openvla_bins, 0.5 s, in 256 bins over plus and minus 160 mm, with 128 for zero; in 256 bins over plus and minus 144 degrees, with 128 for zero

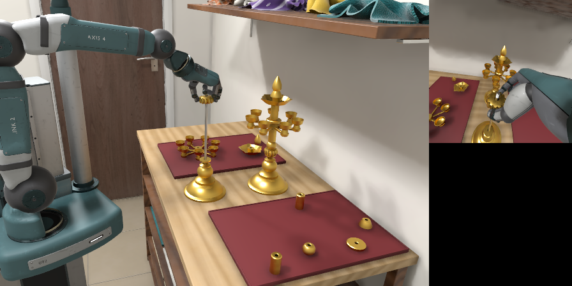R -24 -136 1074, 0 61 79, 100 2 -2, 26, tips 15 18 124, 15 74 125, 6 45 63. Base. Camera 619, 3 -92 -39

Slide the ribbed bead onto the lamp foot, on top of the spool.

126 207 162 128 128 128 29 128 128 128 128 128 128 128 128 128 128 128 128
